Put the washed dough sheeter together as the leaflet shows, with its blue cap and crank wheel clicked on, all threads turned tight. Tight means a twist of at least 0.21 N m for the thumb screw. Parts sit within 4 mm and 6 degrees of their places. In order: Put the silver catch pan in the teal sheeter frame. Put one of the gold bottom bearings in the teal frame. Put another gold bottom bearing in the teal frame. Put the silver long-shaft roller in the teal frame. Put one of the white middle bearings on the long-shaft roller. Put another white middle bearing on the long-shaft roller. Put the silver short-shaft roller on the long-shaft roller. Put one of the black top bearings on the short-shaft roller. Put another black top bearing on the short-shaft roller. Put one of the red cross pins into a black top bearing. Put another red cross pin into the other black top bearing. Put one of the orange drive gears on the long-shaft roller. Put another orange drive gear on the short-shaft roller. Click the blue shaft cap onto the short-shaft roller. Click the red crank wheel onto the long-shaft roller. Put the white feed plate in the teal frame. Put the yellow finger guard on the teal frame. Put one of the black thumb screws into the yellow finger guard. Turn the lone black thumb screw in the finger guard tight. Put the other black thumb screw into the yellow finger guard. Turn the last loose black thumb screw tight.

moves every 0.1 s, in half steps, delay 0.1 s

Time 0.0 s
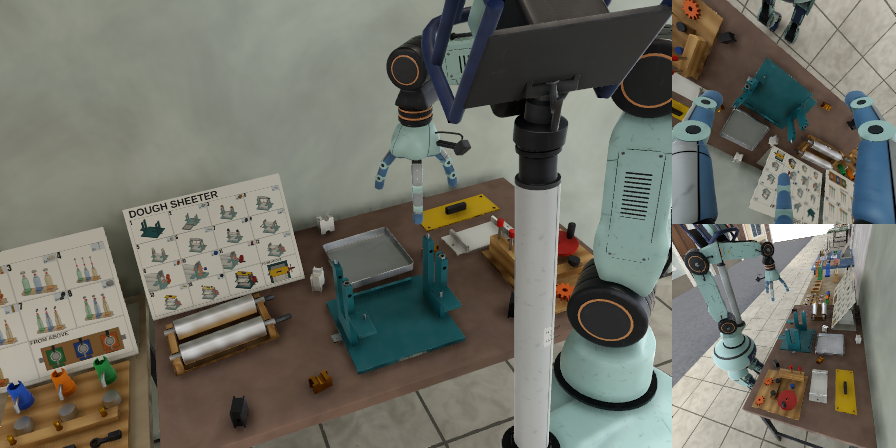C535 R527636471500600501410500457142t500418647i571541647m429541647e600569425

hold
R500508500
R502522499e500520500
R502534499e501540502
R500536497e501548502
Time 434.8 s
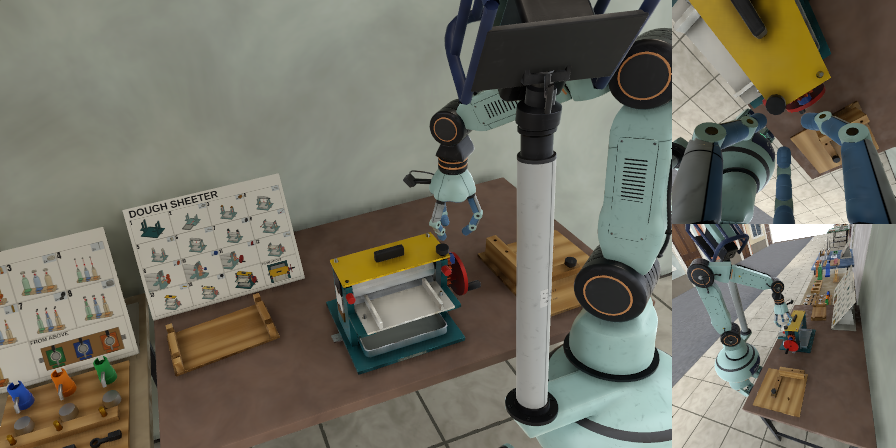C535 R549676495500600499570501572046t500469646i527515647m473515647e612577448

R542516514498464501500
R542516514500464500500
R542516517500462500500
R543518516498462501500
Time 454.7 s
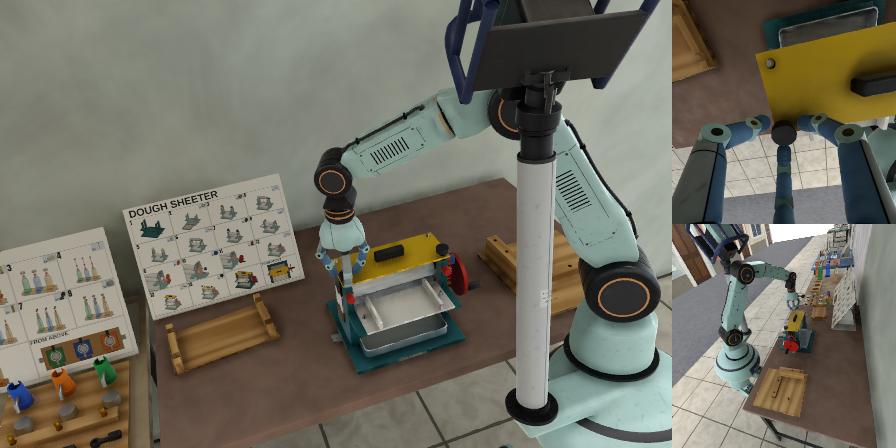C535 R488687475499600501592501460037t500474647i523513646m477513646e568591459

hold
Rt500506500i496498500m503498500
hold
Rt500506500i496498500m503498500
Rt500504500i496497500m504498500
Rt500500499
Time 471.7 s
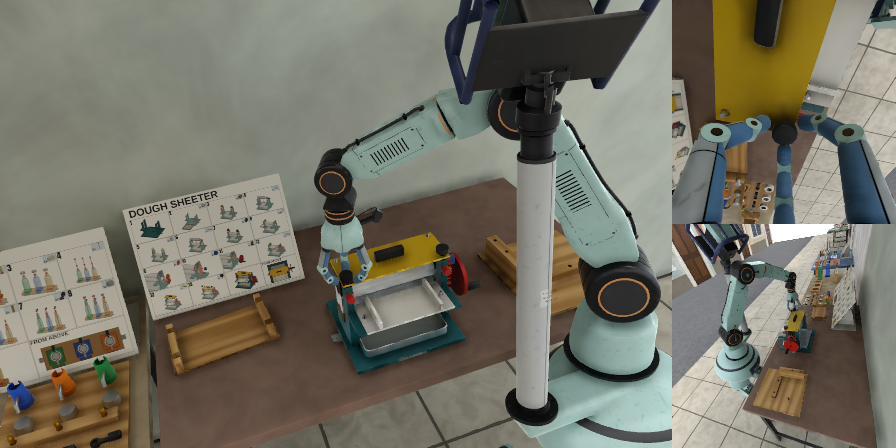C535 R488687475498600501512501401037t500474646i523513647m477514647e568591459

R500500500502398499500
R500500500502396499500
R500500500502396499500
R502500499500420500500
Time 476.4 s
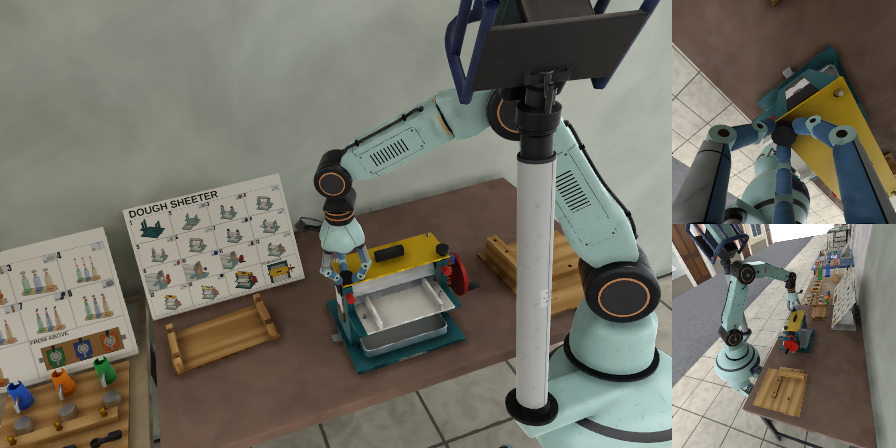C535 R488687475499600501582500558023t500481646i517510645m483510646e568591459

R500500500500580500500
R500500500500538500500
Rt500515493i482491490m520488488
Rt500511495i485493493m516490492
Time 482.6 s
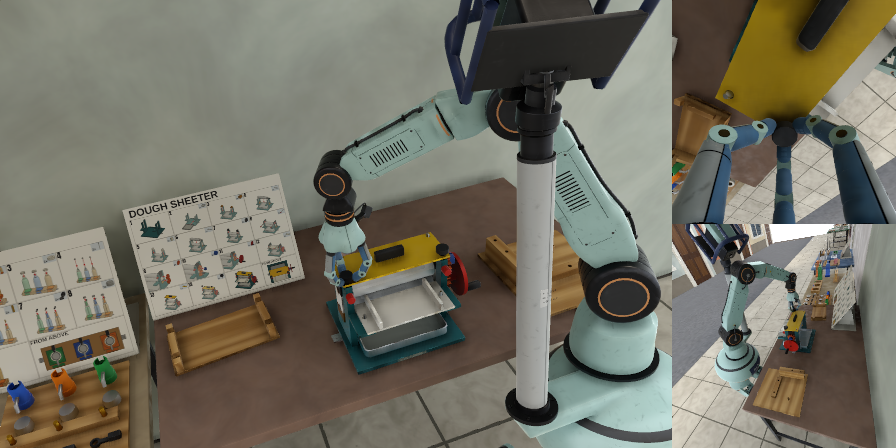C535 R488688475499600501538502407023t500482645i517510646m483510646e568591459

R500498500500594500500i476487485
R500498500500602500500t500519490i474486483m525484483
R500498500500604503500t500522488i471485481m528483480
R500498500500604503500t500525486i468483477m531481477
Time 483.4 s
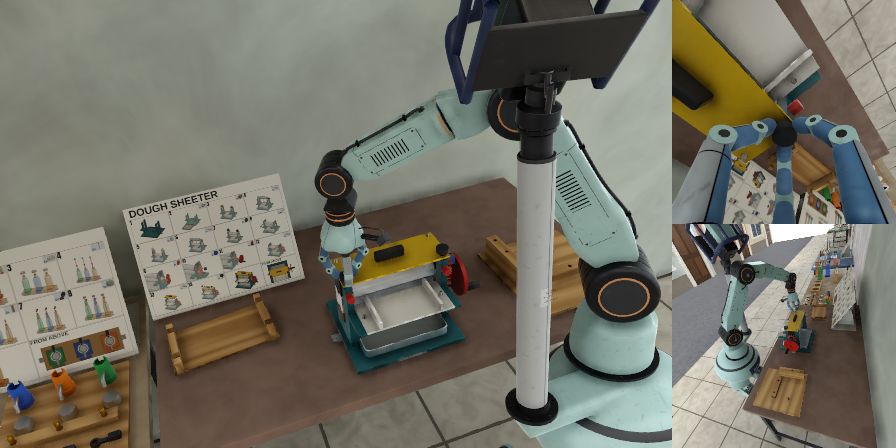C535 R489688475499600501415500447022t500482645i517509646m483510646e568591459

R497498500500604500500
R498498501500604503500
R498498501500606503500
R498498501498604501500
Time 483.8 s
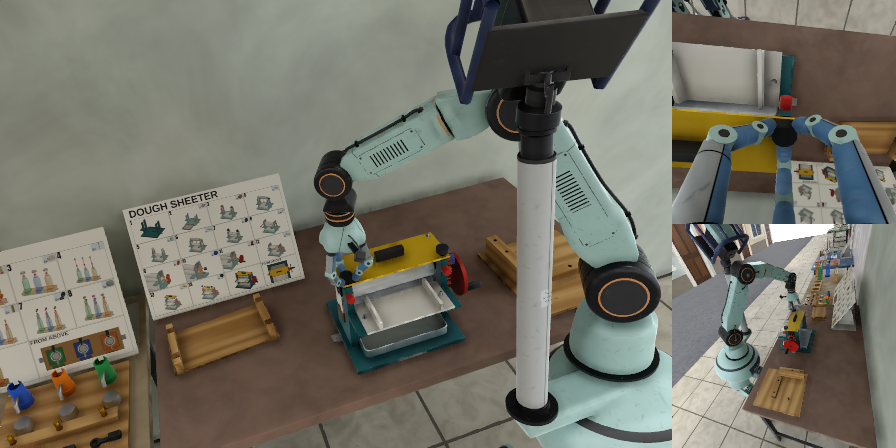C535 R489688475499600501403499522022t500481645i517509646m483510646e568591459

R498498501498604501500
R498498501498604501500
R498498501501580502500
R498498501501540502500i467485476m530480476
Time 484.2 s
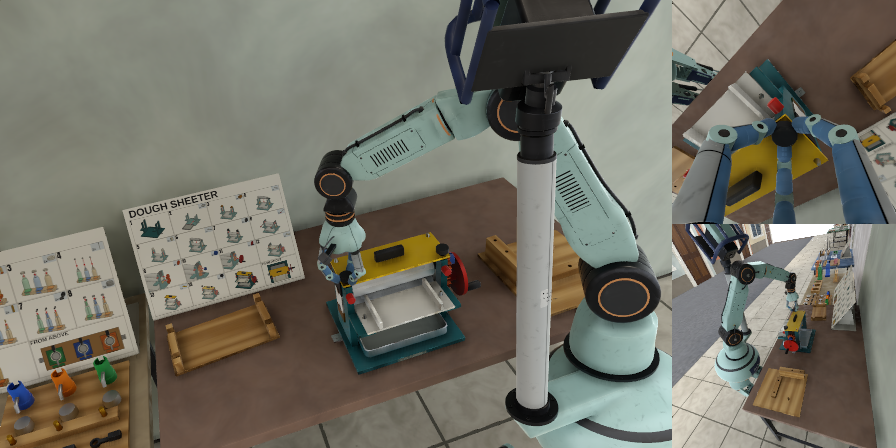C535 R489688475499600501447499585022t500482645i518509646m484510646e568591459

hold
hold
R497498502500546500500i465487476m529478476
R497498502498592501500
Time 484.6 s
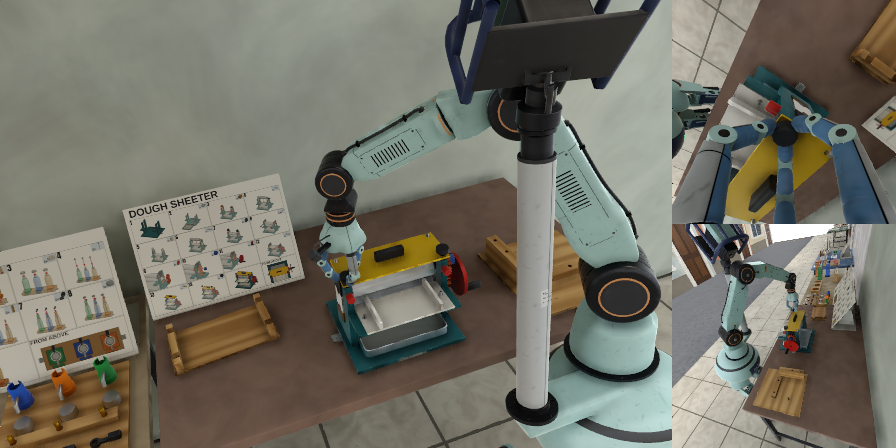C535 R489688475499600501463498593022t500482645i518508646m485511646e568591459

R497498502498608501500
R497498502500604500500
R497498502501566502500i463490476m526475477
R498498504501526502500i463493477m524472477
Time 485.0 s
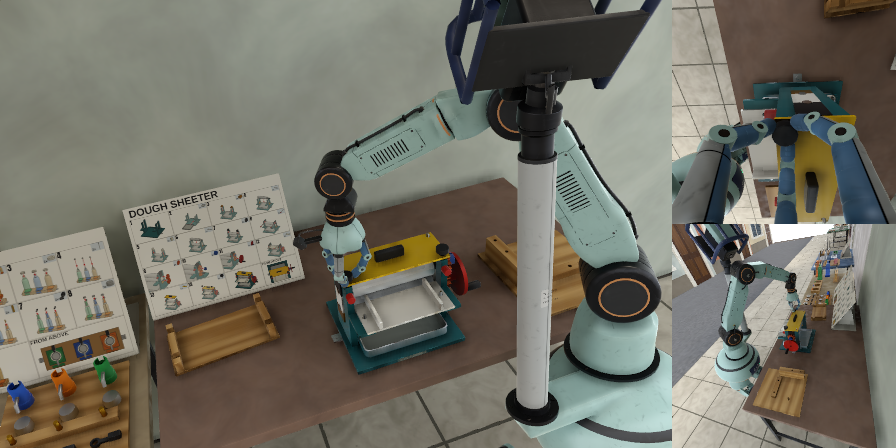C535 R489688475499600501533500595023t500482645i520504646m487514645e567591459

Rt500524487i462496477m522470477
hold
Rt500518491i469495483m520476483
Rt500506497i490498496m507492496
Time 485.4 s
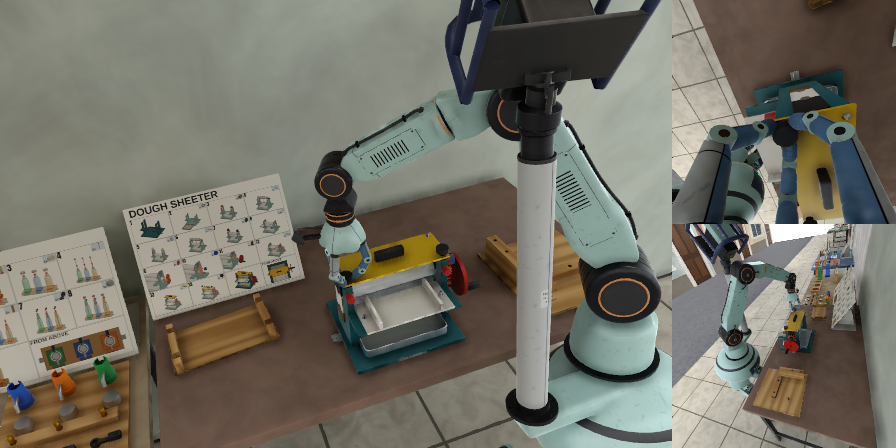C535 R489688475499600501543500591023t500482645i520503645m488516645e568591459

Rt500499500i501500500m499501500
R498498504t500497500i502502500m497501500
Rt500496500i504504500m496502500
Rt500494500i504508501m492500500
Rt500493501i503508501m491499501
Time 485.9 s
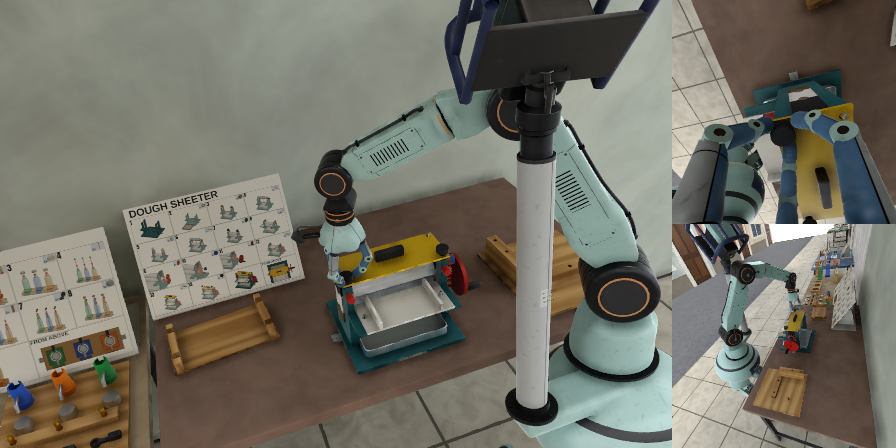C535 R488688475499600501543500590031t500477646i523505646m484517646e568591459

Rt500497501i501506501m493498501
Rm497498500
Ri500502500
Rm499499500
hold
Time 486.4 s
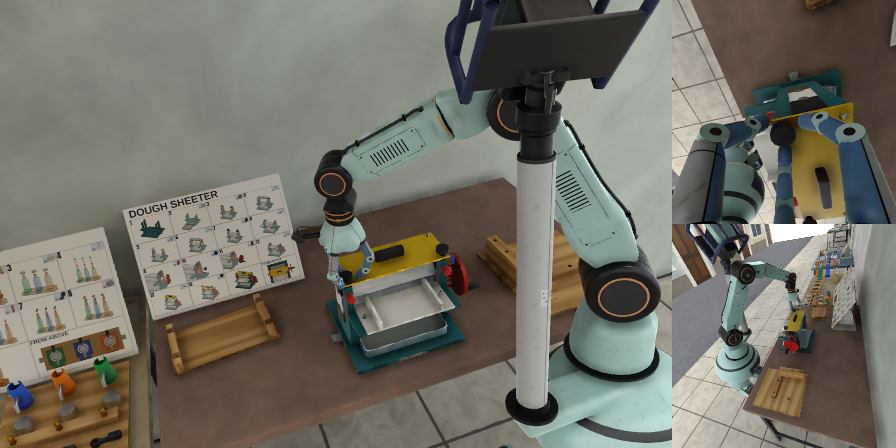C535 R488688475499600501543499590039t500473647i525513647m476514646e568591459

hold
R500476500
R500450497t500499500
R503432488
R508422477
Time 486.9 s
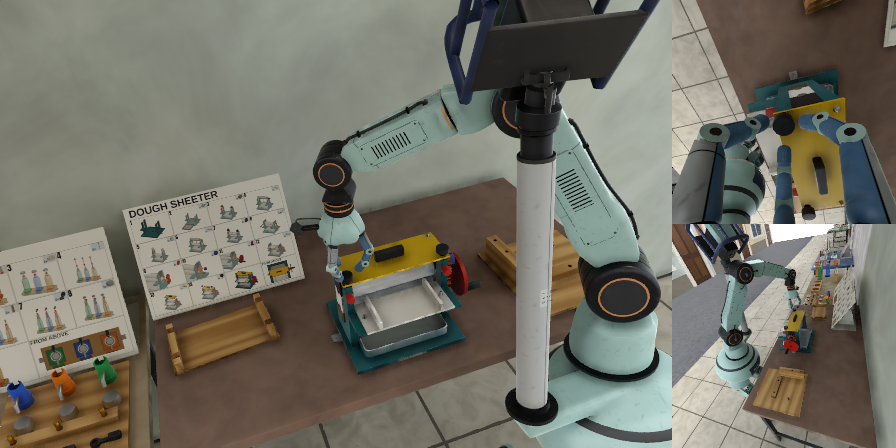C535 R488681475499600501543499590040t500472647i525514647m476514646e570590459

R510418463
R513420453
R515430452
R512440459
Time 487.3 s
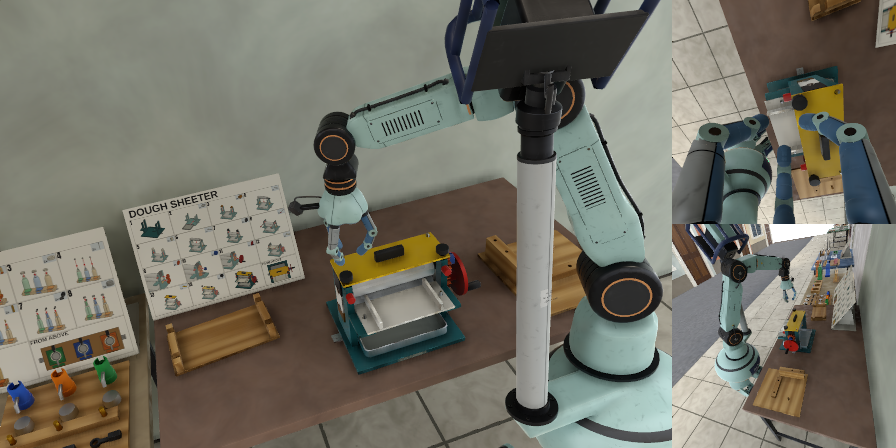C535 R491663466498600502543499590040t500472647i525514647m476514646e576586455

R509460474
R505478487
hold
R499498498
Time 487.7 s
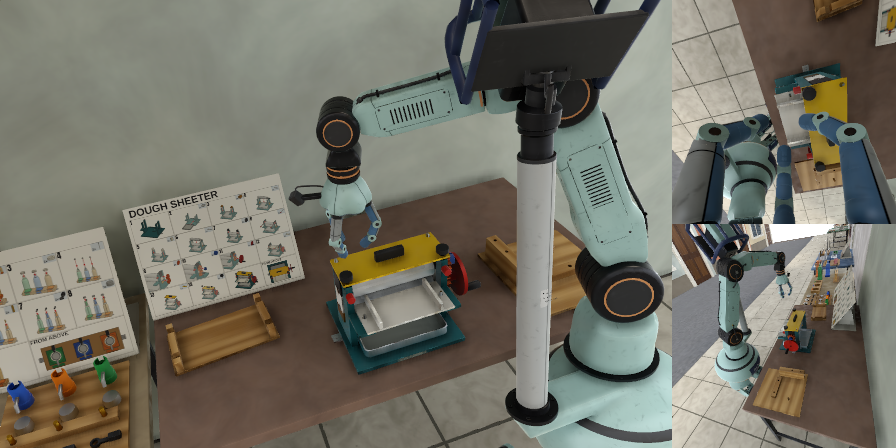C535 R493656461498600501543499590040t500472647i525514647m476514646e580584453

hold
hold
hold
hold
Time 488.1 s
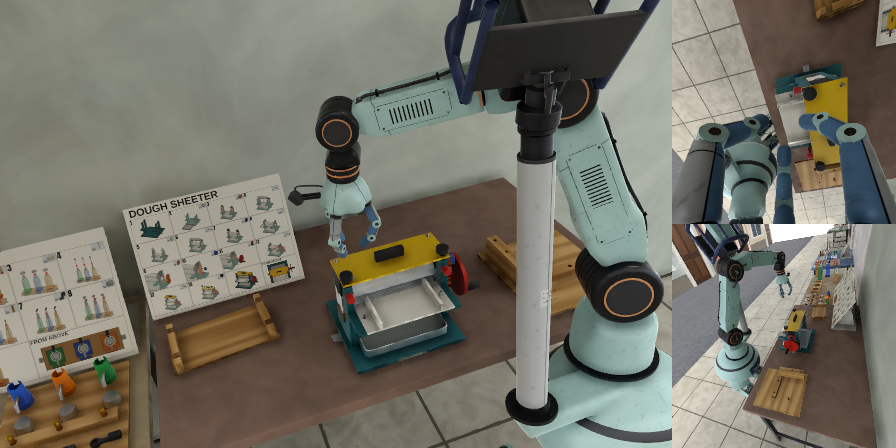C535 R493656461499600501543499590040t500472647i525514647m476514646e580584453

hold
hold
hold
hold
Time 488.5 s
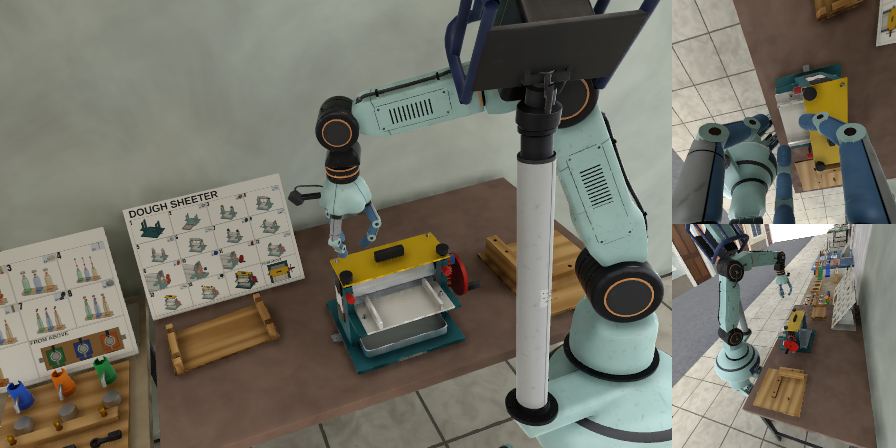C535 R493656461499600501543499590040t500472647i525514647m476514646e580584453

hold
hold
hold
hold
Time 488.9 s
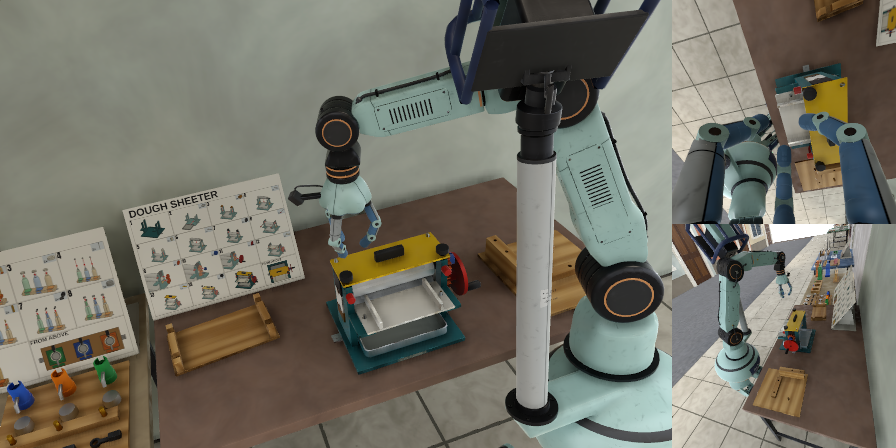C535 R493656461499600501543499590040t500472647i525514647m476514646e580584453

done
